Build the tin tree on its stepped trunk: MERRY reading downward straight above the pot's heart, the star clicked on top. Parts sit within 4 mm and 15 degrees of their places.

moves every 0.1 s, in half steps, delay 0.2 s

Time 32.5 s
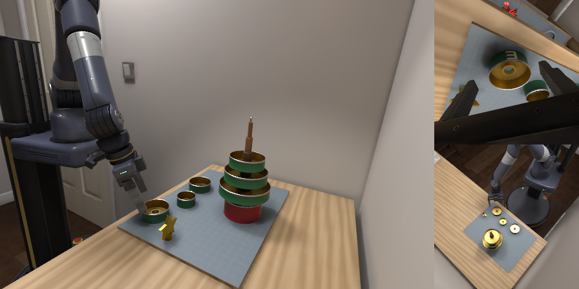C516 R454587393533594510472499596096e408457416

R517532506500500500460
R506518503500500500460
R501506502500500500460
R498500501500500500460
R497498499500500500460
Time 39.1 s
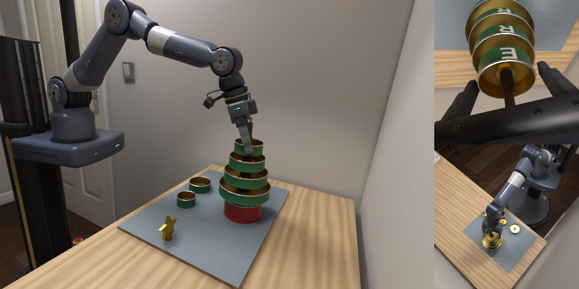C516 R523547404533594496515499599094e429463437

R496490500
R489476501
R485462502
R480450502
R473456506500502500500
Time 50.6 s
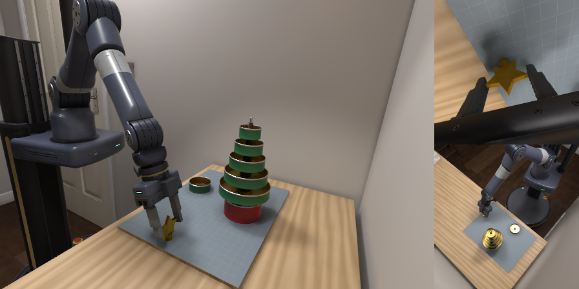C516 R474591371527595486549499587060e419468414

R498498501500500500490
R498490501
R498480501
R498464501
R501448502
R508426507
R520410516
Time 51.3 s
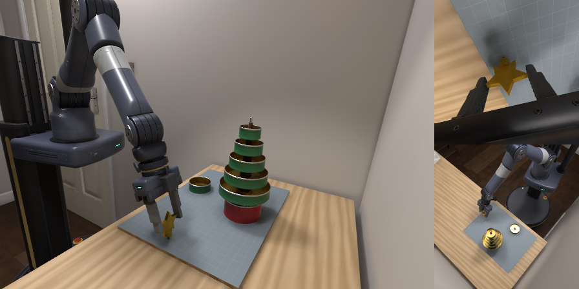C516 R474586371527595486549499587059e416463417

R537402525
R550400532
R556400535
R559400536
R561402539
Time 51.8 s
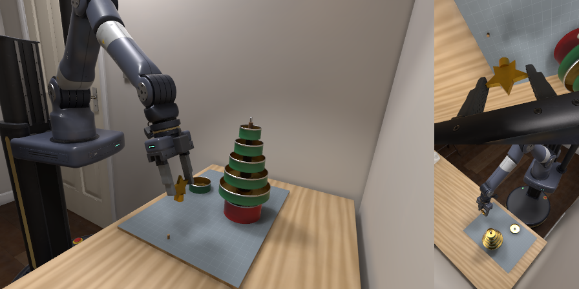C516 R483561377527595486549499587059e413453428

R562400541
R562406541499502498500
R564406540
R566410543
R569418546502500499500
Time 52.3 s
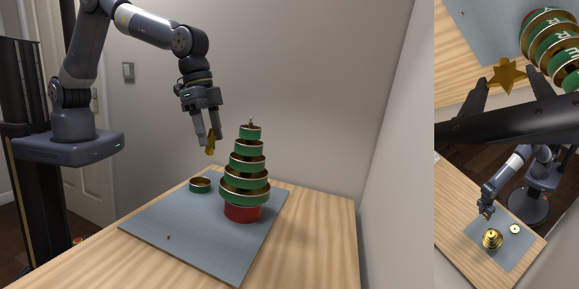C516 R501534388527595485549500587059e415450436

R574428550
R572442551
R556468542500500500500
R537490529
R517500513
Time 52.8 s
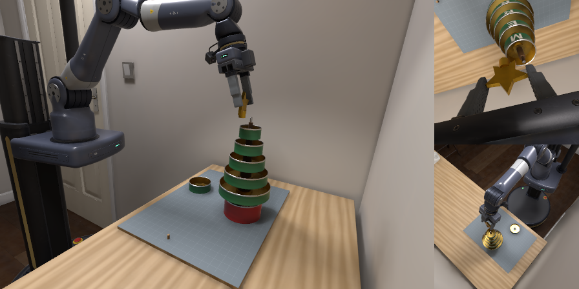C516 R520515401527595486549499587059e426458440

hold
hold
hold
hold
hold
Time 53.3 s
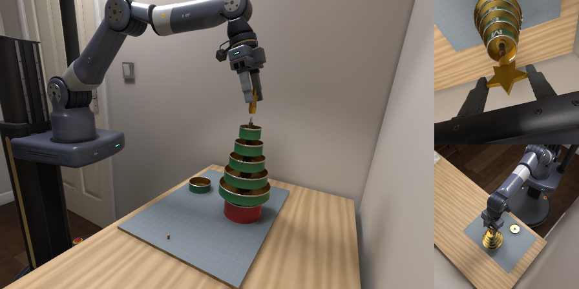C516 R524515403527595486549499587059e428460441

R496498497
hold
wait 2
R498508501
R497516502
R498518501
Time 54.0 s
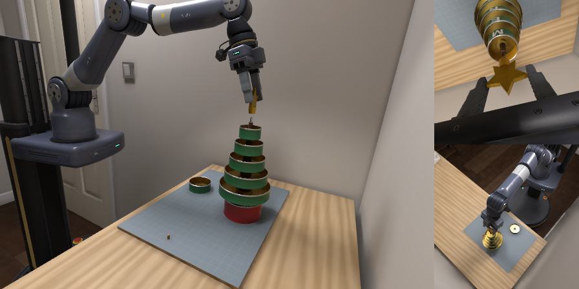C516 R523516403527595486549499587059e428460441

R498512501
R498508501
hold
R497498499
hold
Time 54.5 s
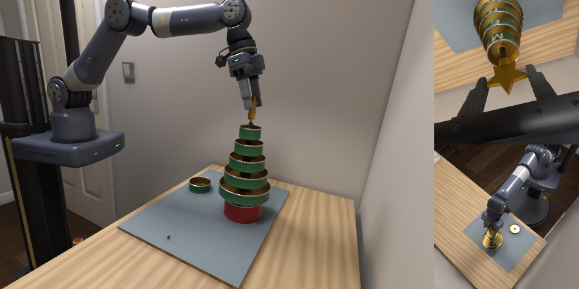C516 R523519403527595486549499587059e428460441

hold
R497504499
R497512499
R497516499
R498516501
R498520501
R498526501
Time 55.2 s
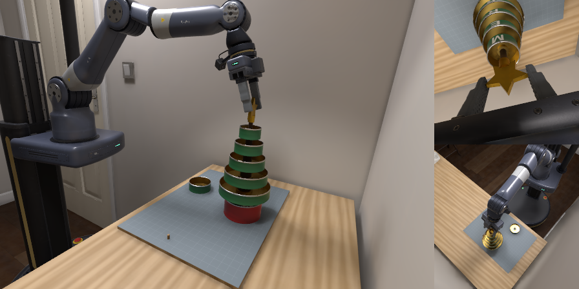C516 R523521403527595486549499587059e428459441

R497528499
R497526499
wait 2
R497516499
R497508499
R497500499
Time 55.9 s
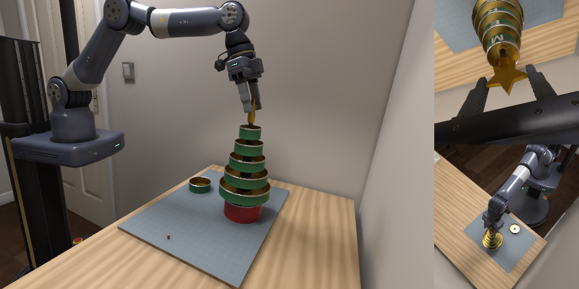C516 R523521403528595485549499587059e427459441

R497496499
hold
hold
R497498499
R497500499500500500518
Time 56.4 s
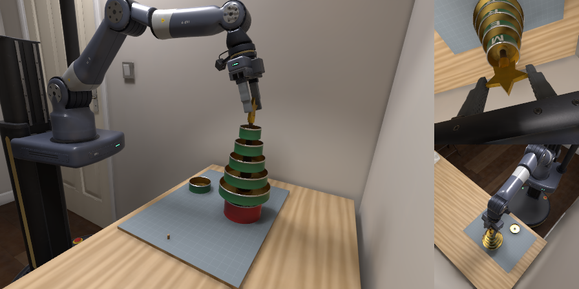C516 R524521403527595486549499587059e428460441

hold
hold
hold
R497496502
R493484504
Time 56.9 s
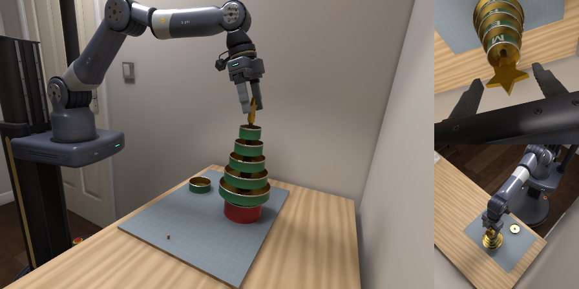C516 R523522403527595486549499587077e428460441

R490466506
R482442508
R473426509
R460430495
R447446475
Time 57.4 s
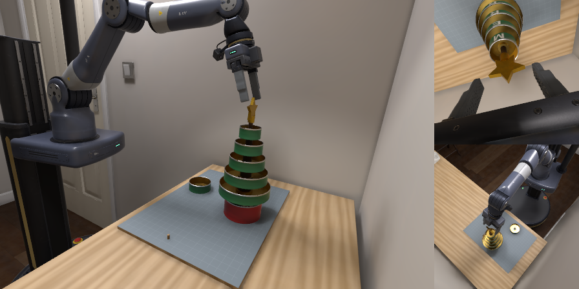C516 R520510405527595486549499587077e424455442

R429462451
R416472437
R431480447
R452486463
R477494483
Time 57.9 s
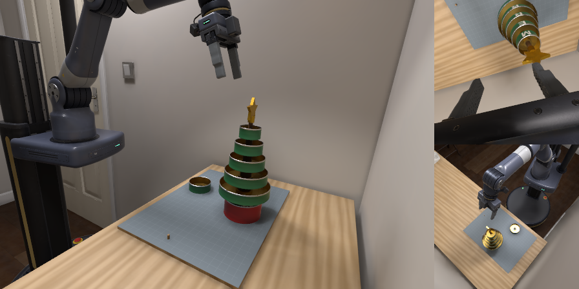C516 R503500393527595486549499587077e411446440

hold
hold
hold
hold
hold
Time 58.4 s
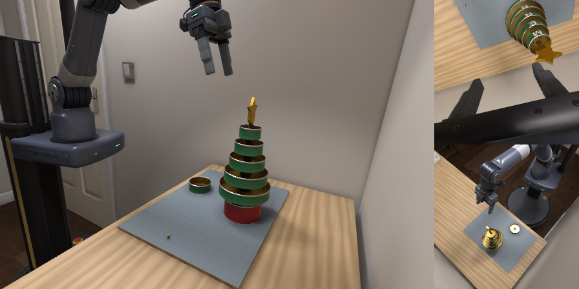C516 R500500391527595486549499587077e409445439

hold
hold
hold
hold
hold
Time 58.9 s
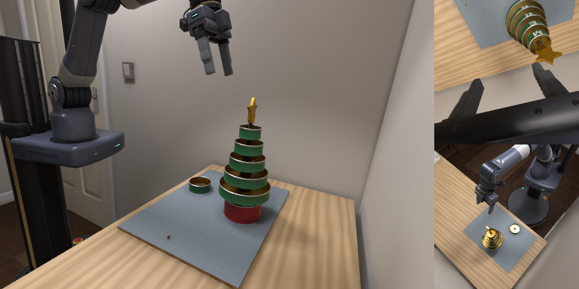C516 R500500391527595486549499587077e409445439

done
